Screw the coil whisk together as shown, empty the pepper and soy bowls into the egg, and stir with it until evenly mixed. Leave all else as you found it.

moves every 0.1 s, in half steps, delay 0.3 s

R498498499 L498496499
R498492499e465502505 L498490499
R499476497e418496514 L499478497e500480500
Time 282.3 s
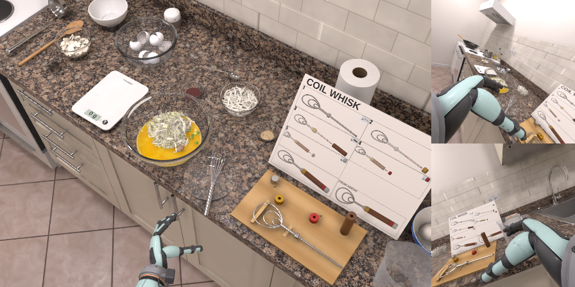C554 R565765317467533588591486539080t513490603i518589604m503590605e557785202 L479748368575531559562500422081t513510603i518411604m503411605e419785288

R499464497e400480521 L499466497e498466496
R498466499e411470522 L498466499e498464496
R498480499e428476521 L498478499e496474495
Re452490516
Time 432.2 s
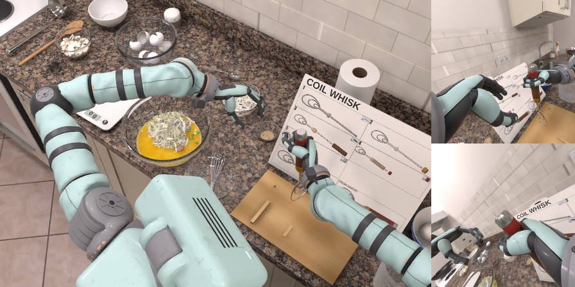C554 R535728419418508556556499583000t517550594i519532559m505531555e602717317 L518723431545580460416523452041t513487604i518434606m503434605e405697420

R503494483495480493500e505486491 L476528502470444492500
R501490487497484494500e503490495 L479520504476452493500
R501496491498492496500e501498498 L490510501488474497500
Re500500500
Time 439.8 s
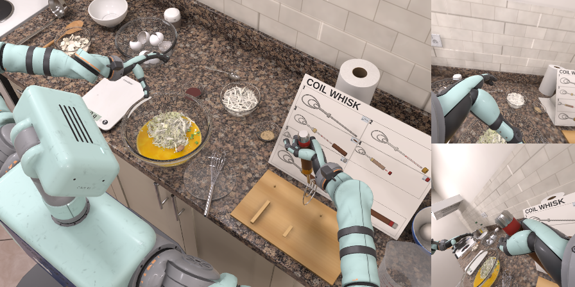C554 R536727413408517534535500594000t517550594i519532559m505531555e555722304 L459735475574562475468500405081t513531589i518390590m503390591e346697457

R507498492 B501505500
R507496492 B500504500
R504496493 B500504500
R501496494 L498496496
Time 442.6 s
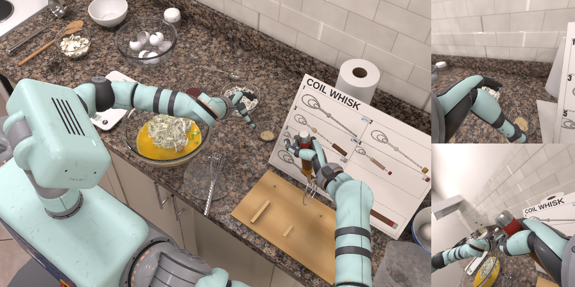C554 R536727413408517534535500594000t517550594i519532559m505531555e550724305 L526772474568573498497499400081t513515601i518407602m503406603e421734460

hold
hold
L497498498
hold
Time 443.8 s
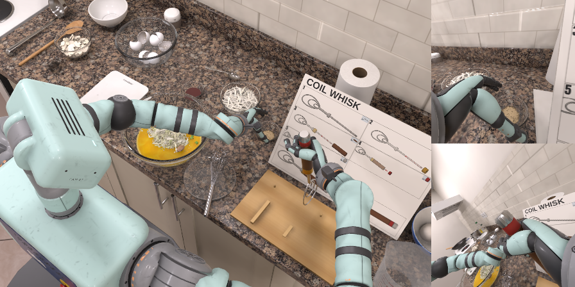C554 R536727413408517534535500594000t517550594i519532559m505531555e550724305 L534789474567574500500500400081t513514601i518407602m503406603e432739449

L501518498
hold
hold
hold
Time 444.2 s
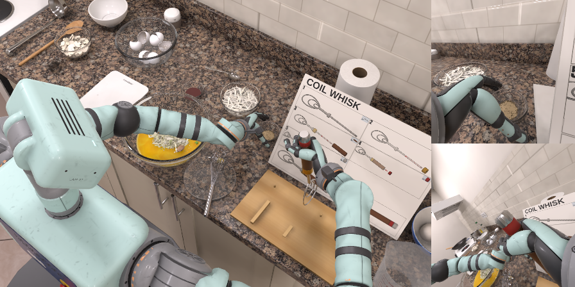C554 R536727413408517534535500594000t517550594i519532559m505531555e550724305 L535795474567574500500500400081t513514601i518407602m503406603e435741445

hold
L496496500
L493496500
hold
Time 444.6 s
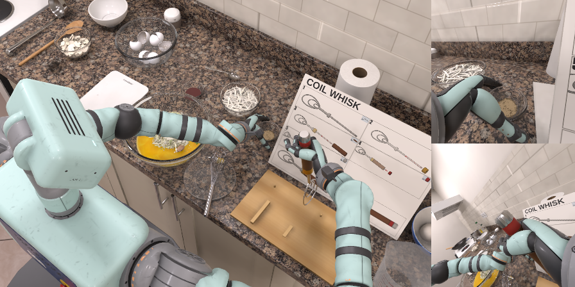C554 R536727413408517534535500594000t517550594i519532559m505531555e550724305 L535797474567574500500500400081t513514601i518407602m503406603e435741444

hold
hold
hold
hold
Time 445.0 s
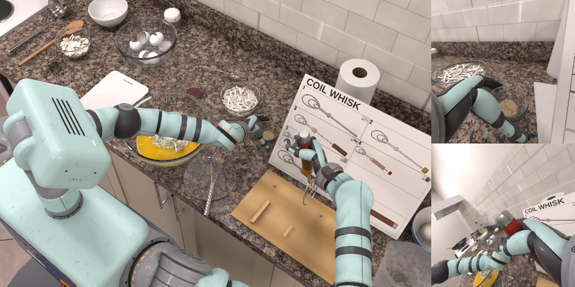C554 R536727413408517534535500594000t517550594i519532559m505531555e550724305 L535797474567574500500500400081t513514601i518407602m503406603e435741444

hold
Lt500495502i500506502m500505502
Lt500489503i500512503m500510502
Lt500488503i500512503m500511502
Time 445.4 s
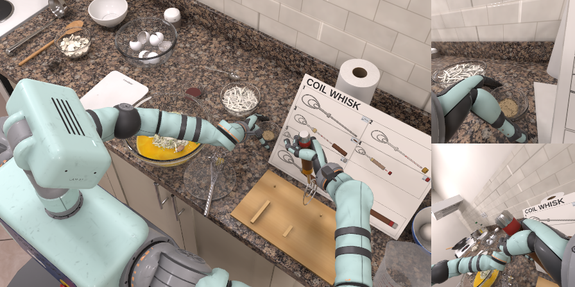C554 R536727413408517534535500594000t517550594i519532559m505531555e550724305 L535797474567574500500500400081t513514601i518407602m503406603e435741444

Lm500510501
Lt500507498i500502500m500511500
Lt500508498m500512500
Lt500498500i499507501m500501500
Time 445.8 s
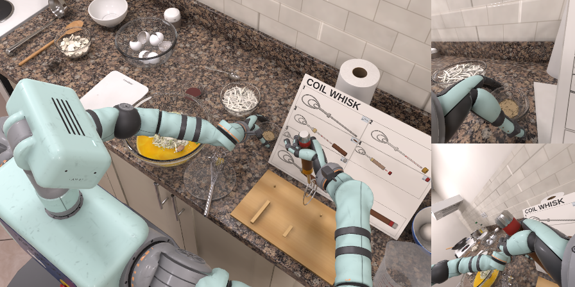C554 R536727413408517534535500594000t517550594i519532559m505531555e550724305 L535797474567574500500500400079t513507604i518416605m503415605e435741444

Lt500485503i499513502m500500501
Lt501472505i499520501m500504500
hold
L497490501t501473503i500523499m500509499
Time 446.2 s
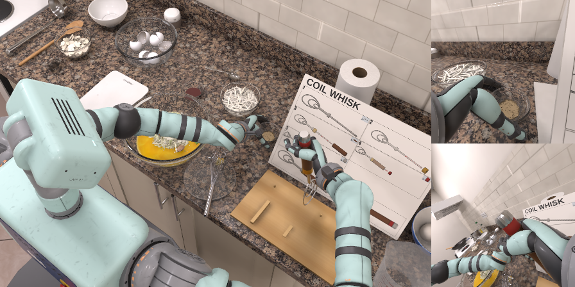C554 R536727413408517534535500594000t517550594i519532559m505531555e550724305 L535797474567574500500500400077t513511603i518418605m503426605e435741444

L497474501
L496460500
L492454498i499522499
L488446497500502500500e486480529
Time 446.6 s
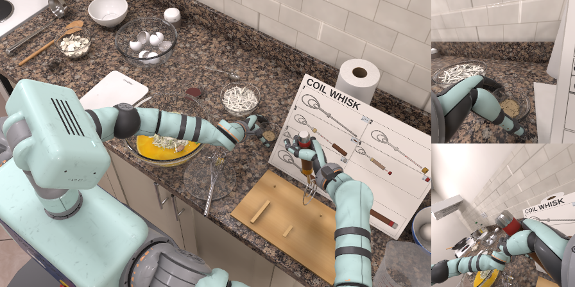C554 R536727413408517534535500594000t517550594i519532559m505531555e550724305 L535796474567574500500500400071t513507604i518421605m503426606e435741445

L483438497500504500500e479476536
L475432499500506500500e471478538
L469426498500506500500e462476541
L462426498500508500500e458474540
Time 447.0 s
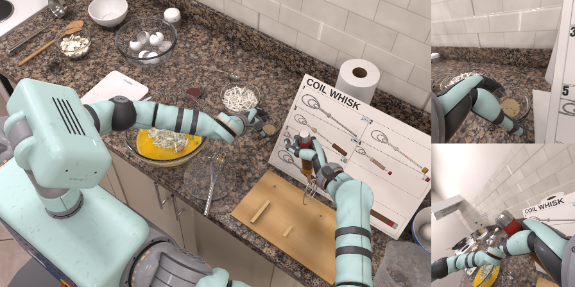C554 R536727413408517534535500594000t517550594i519532559m505531555e550724305 L534787474567574500500500400069t512506604i518422605m503427606e431739450

L455436497500510500500e452478539
L448446498498512499500e446480538
L438460496498514499500e435484536
L429472495500516500500
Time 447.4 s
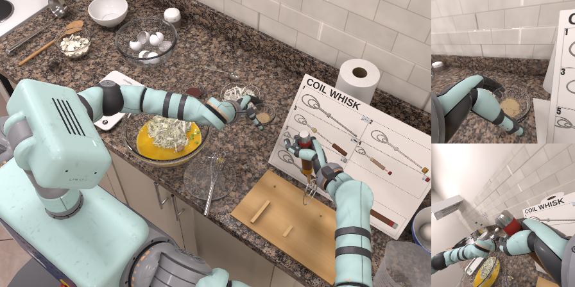C554 R536727413408517534535500594000t517550594i519532559m505531555e550724305 L528772474567575497495500400069t512506604i518422605m503427606e423734459

L421484496500518500500
L417494496500520500500
L414498496500520500500
L414498496497520501500e409476517
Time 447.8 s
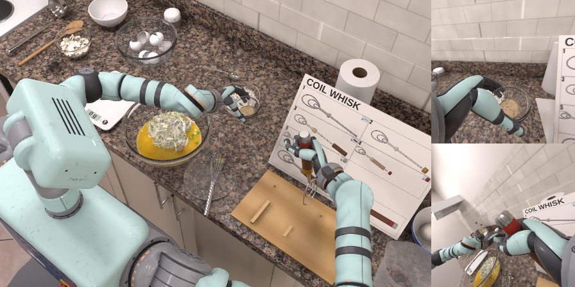C554 R536727413408517534535500594000t517550594i519532559m505531555e550724305 L517764473566574491487500401069t512506604i518422605m503427606e409730467

L414498496497520501500e408470511
L412498495500520500500e410470503
L412498495500520500500t502474502
L413500494499520502500
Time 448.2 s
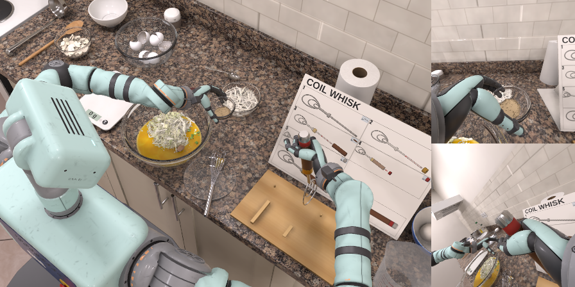C554 R536727413408517534535500594000t517550594i519532559m505531555e550724305 L499763472565574482473501404069t512506604i518422605m503427606e389727472

L413498494499520502500
L414498496498520499500
L414498496498520499500
L414498496497520501500
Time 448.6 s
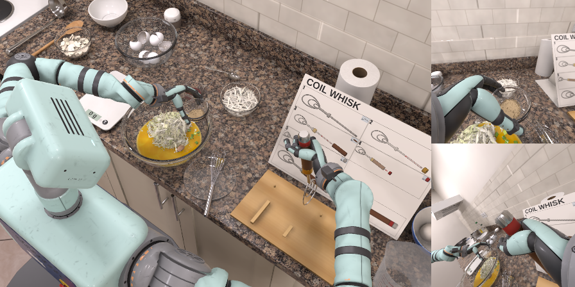C554 R536727413408517534535500594000t517550594i519532559m505531555e550724305 L478763470561575472458501409069t512506604i518422605m503427605e368720471

L413500494499520502500
L431498495500516500500
L464498498
hold
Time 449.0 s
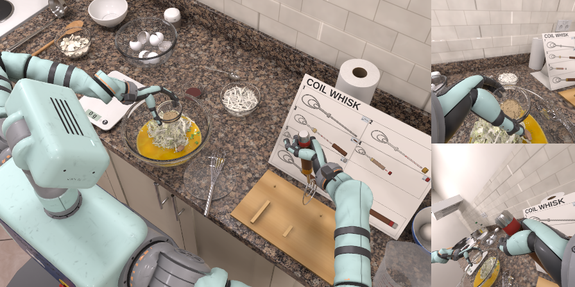C554 R536727413408517534535500594000t517550594i519532559m505531555e550724305 L462763469556574464446500416068t512506604i518423605m503427605e351709466

hold
hold
hold
Lt502476502i499521499m500506499
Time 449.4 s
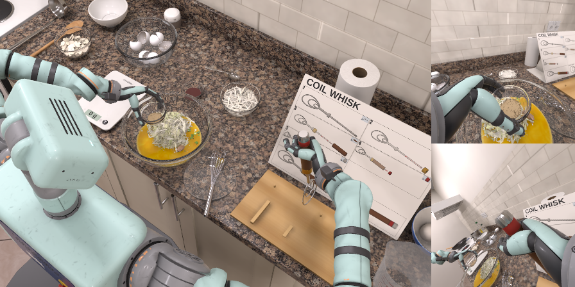C554 R536727413408517534535500594000t517550594i519532559m505531555e550724306 L450763469553574459439500421068t512506604i518423605m503427605e345703463

L498496496
hold
L499498497
hold
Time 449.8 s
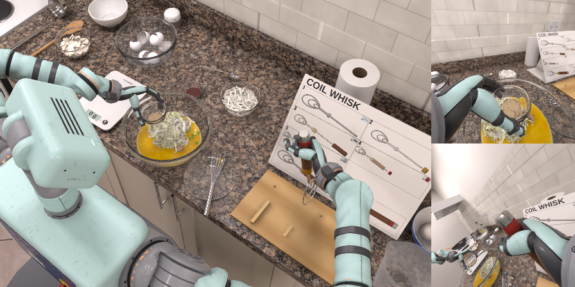C554 R536727413408517534535500594000t517550594i519532559m505531555e550724305 L451763469553574459439500421068t512506604i518423605m503427605e345703463

hold
hold
hold
Le495514497
